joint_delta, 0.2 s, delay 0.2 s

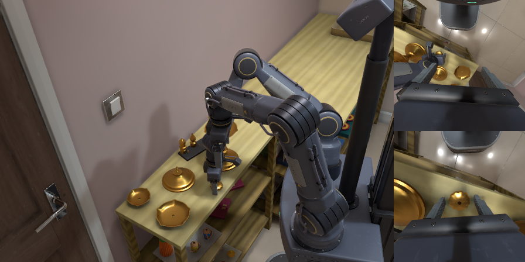R joints -11 55 -2 106 -40 29 44, 436 -108 794, 0 0 -100, -5 100 0, 70. L joints -39 22 -1 98 -16 74 44, 375 26 1100, 0 0 -100, 0 100 0, 110. Torso joints 539. Base. Camera 157 971 1970, 24 -74 -62, -97 -24 -7

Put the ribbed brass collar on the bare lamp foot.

R501498501500501503499475 B500500500
